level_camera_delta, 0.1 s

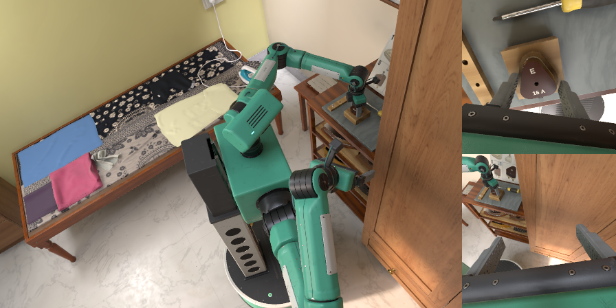R 135 842 536, 56 62 55, 77 -17 -61, 110. L 302 1317 1157, 1 100 0, 11 -1 -99, 62. Base. Camera 1391, -18 78 59, 97 23 0

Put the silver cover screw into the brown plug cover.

R500500500 L500498501500500500500 B500500500
